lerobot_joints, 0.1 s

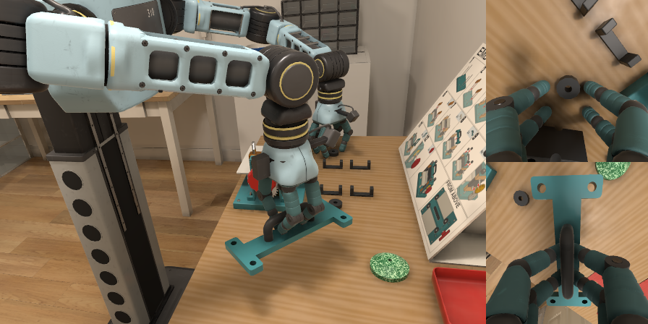R joints 112 61 -124 102 -82 74 -98, 471 -312 919, -1 1 -100, 70 -71 -1, 0, tips 18 -7 129, 19 7 129, -19 8 129, -19 -6 130. L joints 74 33 -93 83 -102 77 -83, 511 147 815, 0 0 -100, -71 -71 0, 39, tips 18 27 131, 19 -28 131, -19 -28 131, -19 28 131. Torso joints 692. Base. Camera 546 -757 1257, -26 85 -46, 96 24 -10
{"right_j1.pos": 112.1, "right_j2.pos": 61.0, "right_j3.pos": -124.2, "right_j4.pos": 101.7, "right_j5.pos": -81.7, "right_j6.pos": 73.7, "right_j7.pos": -98.5, "right_grip.pos": 0, "right_thumb_x.pos": 18.5, "right_thumb_y.pos": -6.6, "right_thumb_z.pos": 129.4, "right_index_x.pos": 18.6, "right_index_y.pos": 7.1, "right_index_z.pos": 129.0, "right_middle_x.pos": -18.6, "right_middle_y.pos": 7.6, "right_middle_z.pos": 129.1, "right_ring_x.pos": -18.6, "right_ring_y.pos": -6.2, "right_ring_z.pos": 129.7, "left_j1.pos": 74.4, "left_j2.pos": 33.0, "left_j3.pos": -93.5, "left_j4.pos": 82.9, "left_j5.pos": -101.7, "left_j6.pos": 76.7, "left_j7.pos": -83.4, "left_grip.pos": 35, "left_thumb_x.pos": 18.3, "left_thumb_y.pos": 27.3, "left_thumb_z.pos": 130.6, "left_index_x.pos": 18.6, "left_index_y.pos": -27.9, "left_index_z.pos": 131.2, "left_middle_x.pos": -18.6, "left_middle_y.pos": -27.7, "left_middle_z.pos": 131.4, "left_ring_x.pos": -18.6, "left_ring_y.pos": 27.7, "left_ring_z.pos": 131.0, "t1.pos": 691.9, "forward.pos": 0.0, "left.pos": 0.0, "turn_left.pos": 0.0}

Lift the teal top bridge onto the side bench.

{"right_j1.pos": 104.0, "right_j2.pos": 59.4, "right_j3.pos": -125.1, "right_j4.pos": 99.2, "right_j5.pos": -86.2, "right_j6.pos": 66.2, "right_j7.pos": -97.8, "right_grip.pos": 0, "right_thumb_x.pos": 18.5, "right_thumb_y.pos": -4.8, "right_thumb_z.pos": 128.4, "right_index_x.pos": 18.6, "right_index_y.pos": 5.6, "right_index_z.pos": 128.0, "right_middle_x.pos": -18.6, "right_middle_y.pos": 5.5, "right_middle_z.pos": 128.2, "right_ring_x.pos": -18.6, "right_ring_y.pos": -4.0, "right_ring_z.pos": 128.7, "left_j1.pos": 74.9, "left_j2.pos": 32.8, "left_j3.pos": -94.6, "left_j4.pos": 82.5, "left_j5.pos": -100.9, "left_j6.pos": 76.0, "left_j7.pos": -83.6, "left_grip.pos": 33, "left_thumb_x.pos": 18.2, "left_thumb_y.pos": 27.3, "left_thumb_z.pos": 130.6, "left_index_x.pos": 18.6, "left_index_y.pos": -25.9, "left_index_z.pos": 131.2, "left_middle_x.pos": -18.6, "left_middle_y.pos": -27.2, "left_middle_z.pos": 130.9, "left_ring_x.pos": -18.6, "left_ring_y.pos": 27.4, "left_ring_z.pos": 131.1, "t1.pos": 693.0, "forward.pos": 0.1, "left.pos": 0.1, "turn_left.pos": 0.0}
